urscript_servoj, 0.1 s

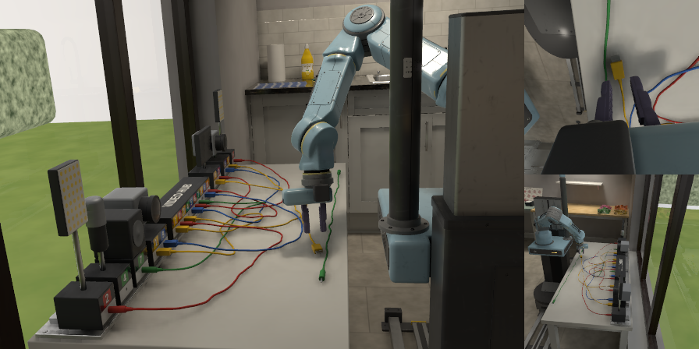R joints -33 62 57 134 -91 44 -55, 102 343 55, -20 -4 -98, -26 97 1, 25. Torso joints 519. Base. Camera -973 291 469, 95 15 -26, 14 -99 -6
servoj([-0.5845, 1.0836, 0.9892, 2.3386, -1.5890, 0.7749, -0.9634])
rq_move(168)
set_torso([0.519])
set_base([0.000, 0.000, 0.0000])

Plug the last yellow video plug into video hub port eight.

servoj([-0.5961, 1.0942, 0.9702, 2.3397, -1.6179, 0.7673, -0.9430])
